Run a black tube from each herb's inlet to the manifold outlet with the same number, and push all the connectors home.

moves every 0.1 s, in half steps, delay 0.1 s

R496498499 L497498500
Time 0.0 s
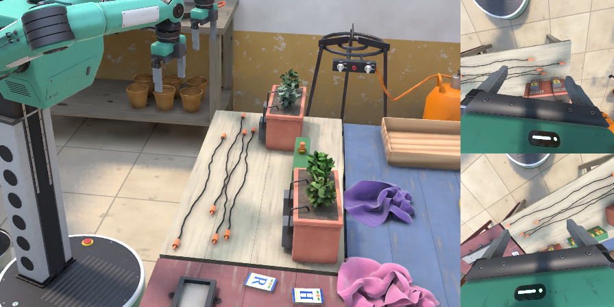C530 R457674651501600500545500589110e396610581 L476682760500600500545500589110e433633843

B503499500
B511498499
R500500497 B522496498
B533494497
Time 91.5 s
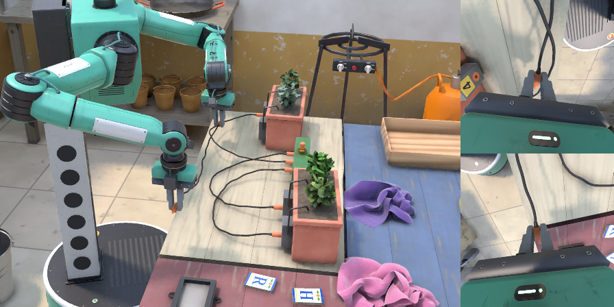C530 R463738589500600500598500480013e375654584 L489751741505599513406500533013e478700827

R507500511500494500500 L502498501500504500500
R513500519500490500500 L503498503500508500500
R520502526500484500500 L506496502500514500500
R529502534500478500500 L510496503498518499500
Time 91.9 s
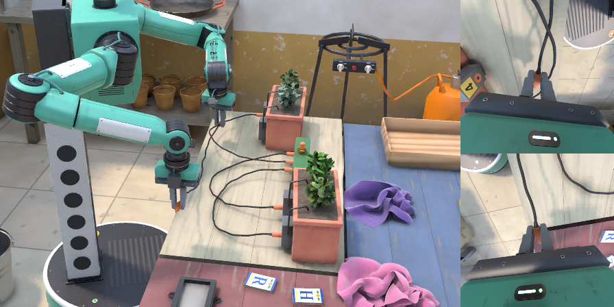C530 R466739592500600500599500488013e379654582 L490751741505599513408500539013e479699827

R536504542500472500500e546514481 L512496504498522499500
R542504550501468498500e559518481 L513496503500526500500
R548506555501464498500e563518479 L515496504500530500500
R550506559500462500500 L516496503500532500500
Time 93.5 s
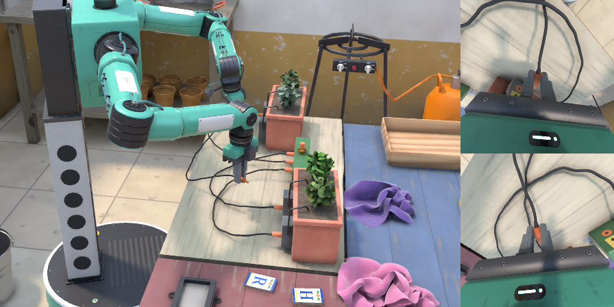C530 R509745638500600500559500580013e439668578 L505749743513599504469500595013e480689832

R553506559501462498500 L513500503500530500500
R553508559498462499500e582518533 L512502502500530500500
R553510559498464499500e582516538 L512506502500530497500
R554514554501470498500e575516541 L514510501500530497500
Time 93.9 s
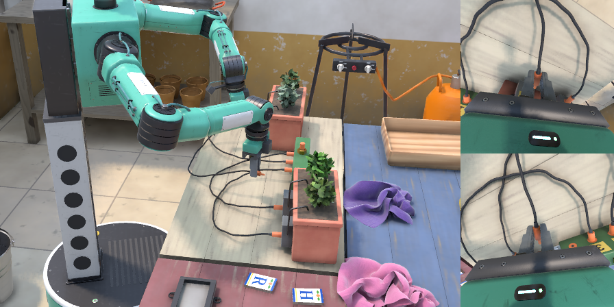C530 R521748650500600500535500594013e456673584 L508749743513599501491500600013e480688833

R552522547501474498500e565516537 L513516500500528500500
R547524538501480498500 L511518499500522500500
R540524530500484500500 L511522499500518500500
R532524521500490500500 L511518499500514500500
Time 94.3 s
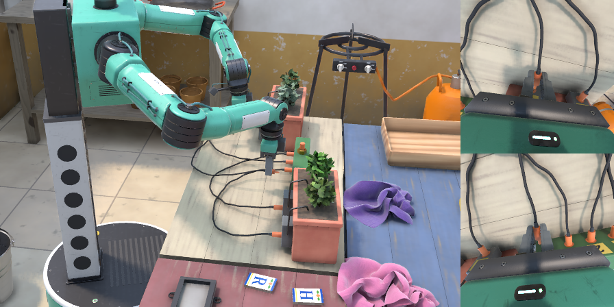C530 R533753660500600501516499599013e472677593 L512754743514599498511500599013e480689833

R526522513 L508516499500508500500
R516516505500498497500 L506510499500504500500
R506510502 L503506500
R500504500500500500500 L500502500
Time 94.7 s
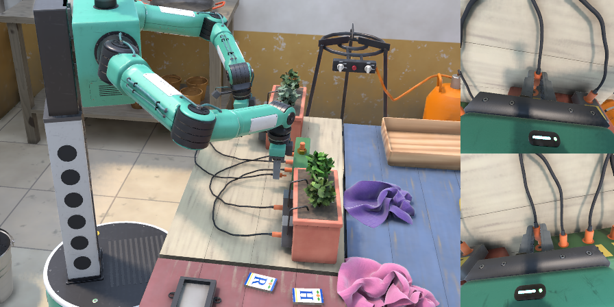C530 R537758662501600500514499599013e475678596 L514757743513599498516500599013e480690832

hold
R499496502
hold
hold
hold
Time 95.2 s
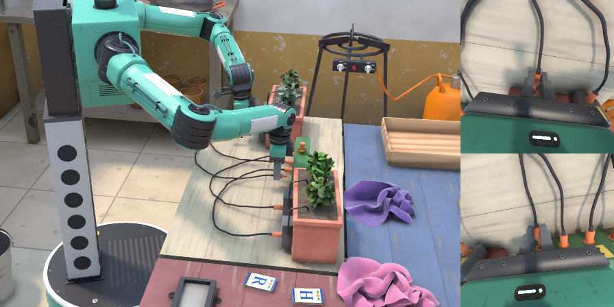C530 R537758661500600501514499599013e475679596 L514757742513599498515500599013e480690832

R500498500
R504500498
R508500496
R511500496
R513500497
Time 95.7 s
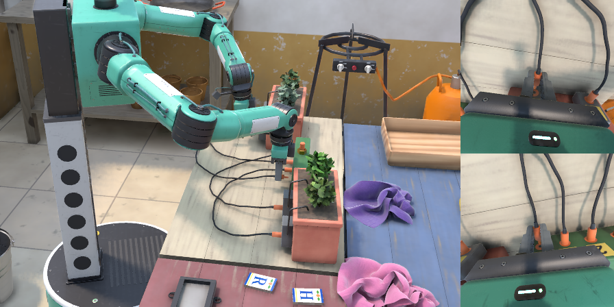C530 R539758661500600501514499599013e476679596 L514757742513599498515500599013e480690832

R514500499
R514498499
R514496499
R514496499
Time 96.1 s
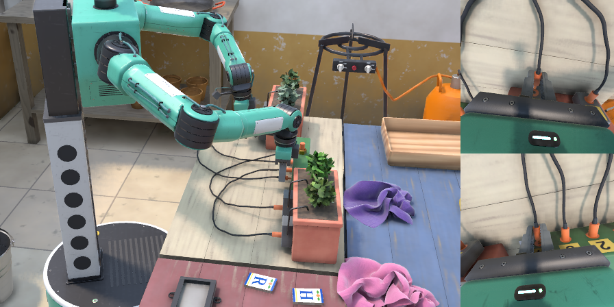C530 R541759660499600501514500599013e477679598 L514757742513599498515500599013e480690832

R511494499
R511494499 L499500502
hold
hold
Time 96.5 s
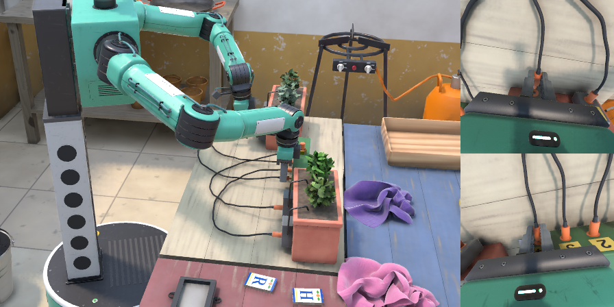C530 R543759660499600501514499599013e478680598 L514757743513599498515500599013e480690832

hold
R508494499
R514494499499500494500
R523494498499500492500
R531494497498500490500
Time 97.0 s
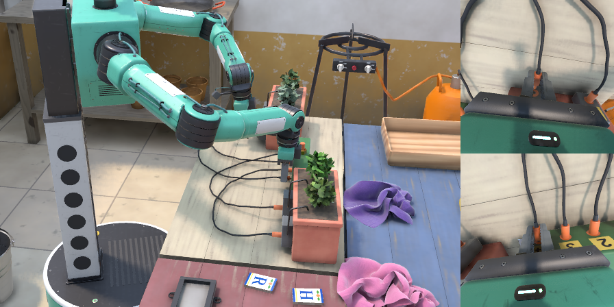C530 R543759660499600501514500599013e478680599 L514757743513599498515500599013e480690832

R534494497498502490500
R531494497499502489500
R528494497
hold
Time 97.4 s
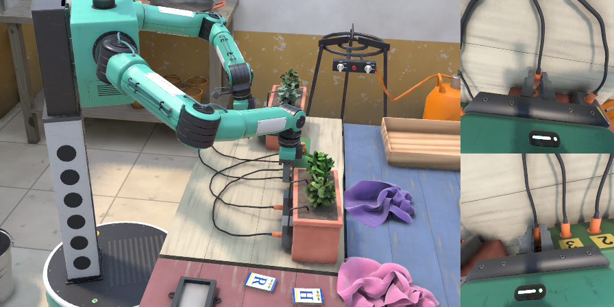C530 R544759660500600500513500599013e479680599 L513757743513599498516500599013e480690832

hold
R521494496501502493500
R514496499499502494500
R506496499500500497500
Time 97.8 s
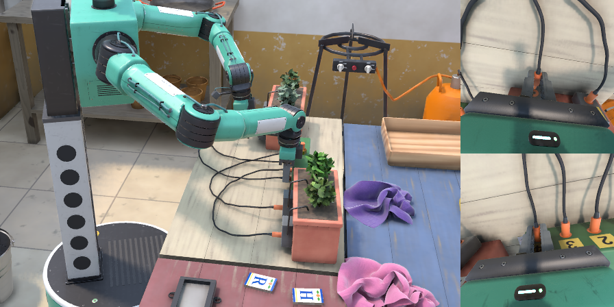C530 R544759660500600500514500599013e479680599 L514757743513599498515500599013e480690832

R499498502501500498513
hold
hold
hold
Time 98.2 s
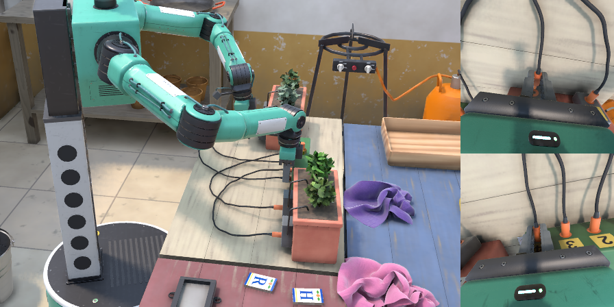C530 R544759660500600500514500599013e479680599 L514757743513599498515500599013e480690832

hold
hold
R496494502
R496490502
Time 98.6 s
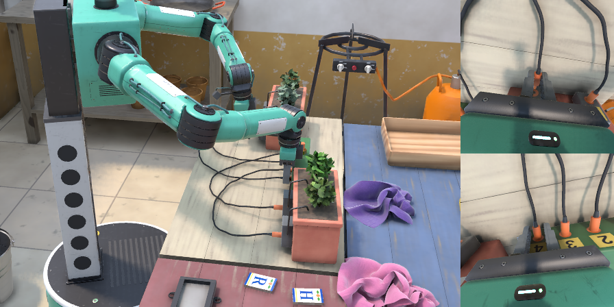C530 R545759660500600500514500599026e479680599 L514757743513599498515500599013e480690832

R496484502
R494468501
R494452501
R495434506
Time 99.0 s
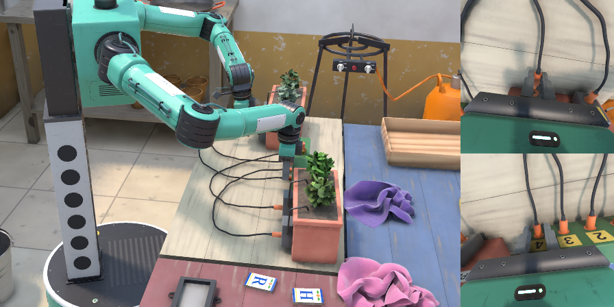C530 R544753660501600500514499599026e477678598 L514757743513599498515500599013e480690832

R497422516500500503474
R503418534502500507500e525474517
R511422553504500511500
R520426570506500515500
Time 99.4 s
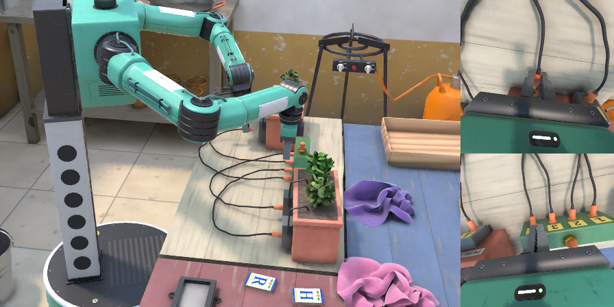C530 R545737666496600502514498599000e481673600 L514757743513599498515500599013e480690832

R526432583507498516500
R529440591509498518500
R528450595509498518500
R530464599509500518500
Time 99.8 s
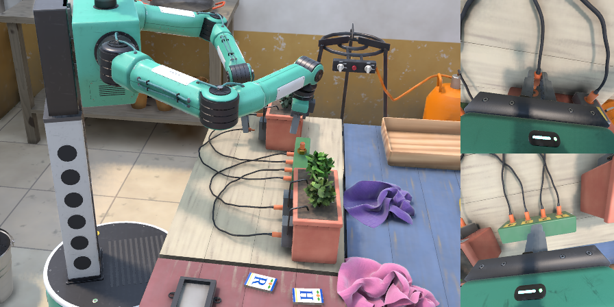C530 R551726682485599508513494599000e491671610 L514757743513599498515500599013e480690832

R533476602509500515500
R533488605509500515500
R534496607507498516500
R533504605509498518500
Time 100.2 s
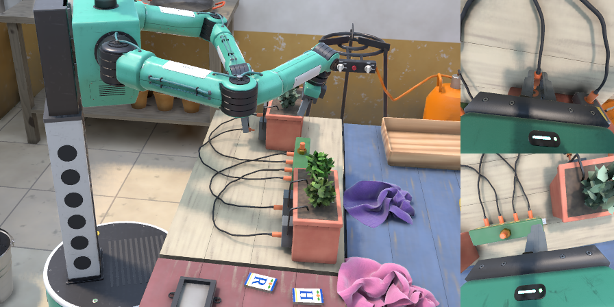C530 R559722707471595514514490599000e507672636 L514757743513599498515500599013e480690832

R532512601510500516500
R528530590509500515500
R524548579509500515500
R516568562507500513500
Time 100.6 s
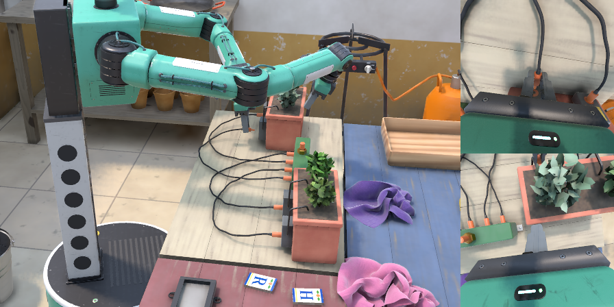C530 R565726724460590519515485598000e512675654 L514757743513599498515500599013e480690832

R511580547507500511500
R504582529505500507500
R500576516502500504500
R497566507 L500498500
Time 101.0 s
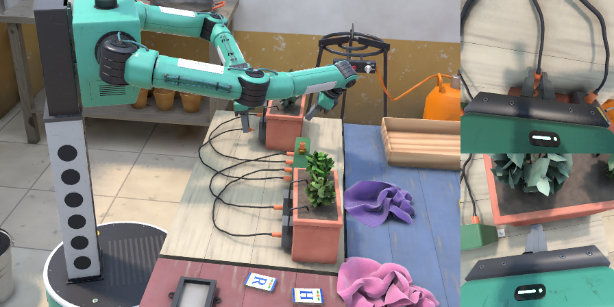C530 R568743733453585523516483597000e514684672 L514757743513599498515500599013e480690832

R491558505 L506498499
R489540501 L511500499
R487526500 L515502497
R489512501 L515500497
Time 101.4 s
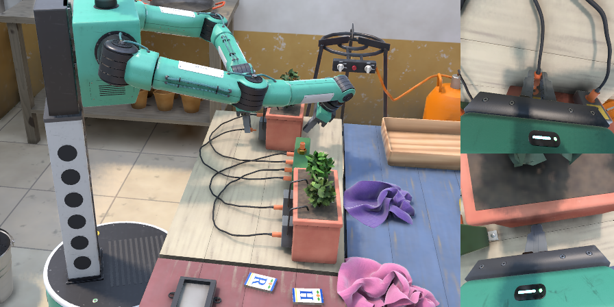C530 R567755734453585523516483597000e512690676 L516757742513599498515500599013e480690831

R489504501 L515498497
R492498501 L514498499
R492498501 L516498500
R489498501 L514498499
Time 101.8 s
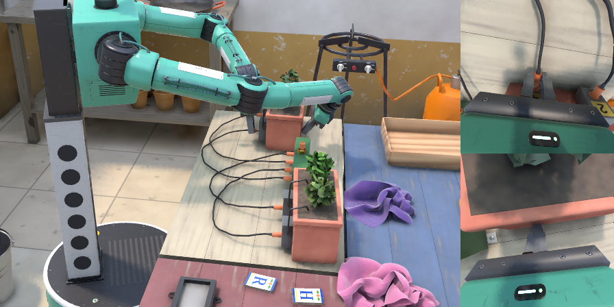C530 R565755734453585523516483597000e512691675 L519758742512599498516500599013e480690830

R485498503 L514498499
R482498503
R478500505
R477500507
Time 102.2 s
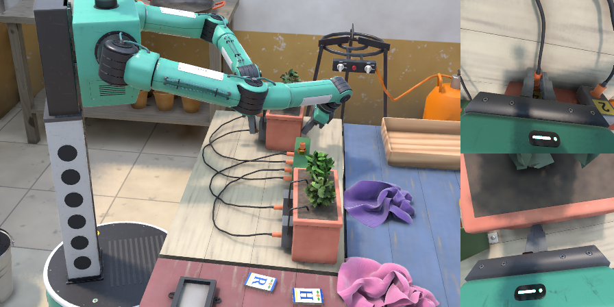C530 R565755733455586523516483597000e512691672 L520757742512599498515500599013e481690829

hold
hold
R475500508 L511498499499500494500
L517498498498500493500e503494497
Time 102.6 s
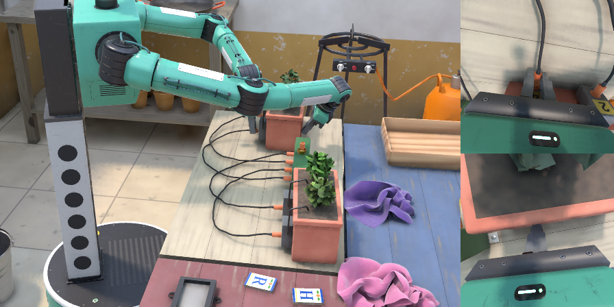C530 R565755733456587523516483597000e512691670 L520758742512599498515500599013e481690829

R470500509 L523496498498500493500
R467502509e499502502 L531496497498500490500
R466504511502496507500 L531496497
R466502513 L532496495498500490500
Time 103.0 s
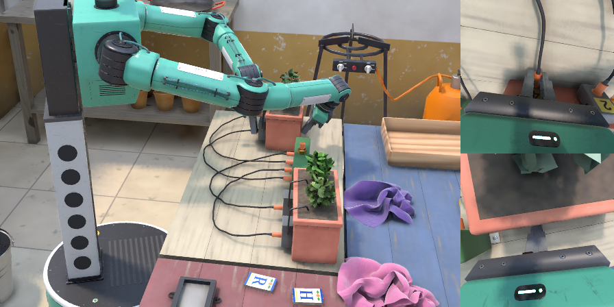C530 R565754733457587523517483597000e512690669 L521758742513599498516500599013e481689828

hold
hold
R464508512
hold
R467506512
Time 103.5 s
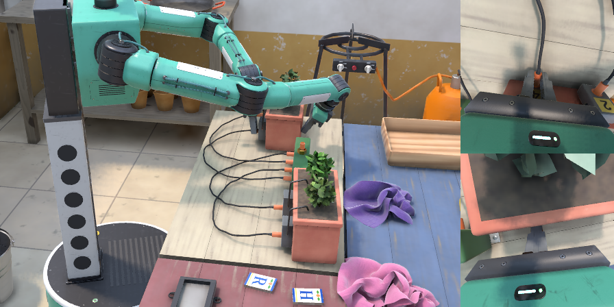C530 R565754733458588523517482597000e512689668 L521758742513599498516500599013e481689828

R473504511 L525496497
R481502508 L517498498498500493500
R489498504 L507498501498500496500
R496496502 L500498500500500497513
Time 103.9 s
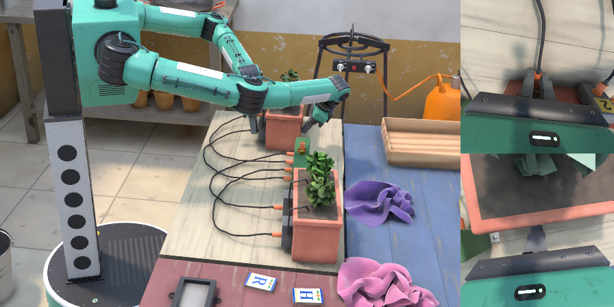C530 R565754733456587523516482597000e512690671 L521758742513599498516500599013e481689828

L499500502
R497496500 L497500500498500499500
hold
R497494500
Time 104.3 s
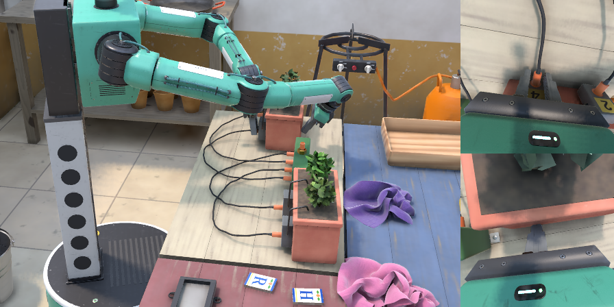C530 R565754733453585523516482597000e512690672 L521758742513599498516500599026e481690829

R500494500 L496494502
R503490500 L496490502
R506478499 L494478501
R508462496 L492466501
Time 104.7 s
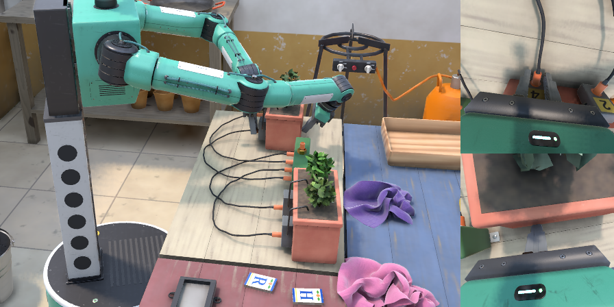C530 R566753733453585523516482597000e513689674 L521756742513599498516500599026e481689829

R507442495 L489448504
R504428495498500499540 L488436506500500500534
R496412492498500496540 L490420512500500503500e504456511
R487404487496500492540 L492410516501500506500e502448517
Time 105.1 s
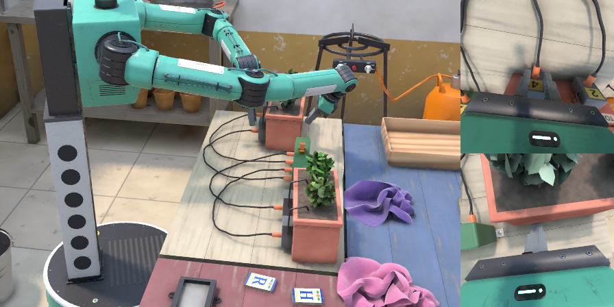C530 R568740732454586522515483597019e514682670 L519745742513599498516500599041e481682832

R481398479495502491530 L497402523501500508500
R475398474494502488500 L500400528502500510500
R468404466493500487500 L503402534502500510500
R463412460491500485500 L503408534501500511500
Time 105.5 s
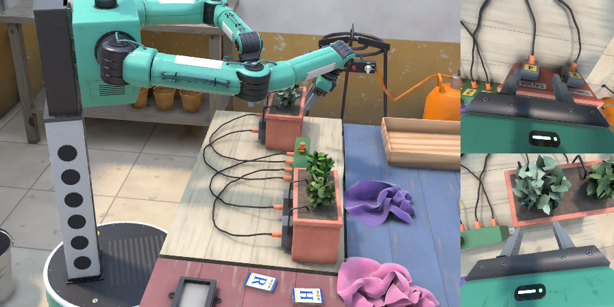C530 R564719728461590520515485598060e513671655 L519725748507600499516500599060e481671836

R452428451491502485500 L504422529502498510500
R443444443491502485500 L505438525502498507500
R433460433491502485500 L502458517501500506500
R427470425491500485500 L500474510e499480502
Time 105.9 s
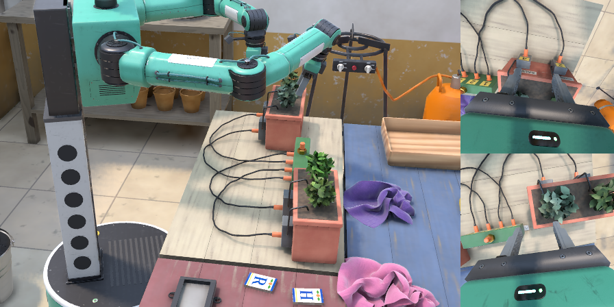C530 R556706718471595515515489598060e509665642 L520711753502600500515500599060e480666837

R422476421491500485500 L499486504e500486500
R421478423491502485500 Le501498496
R421480423491502485500e443486415
R422480421491500485500
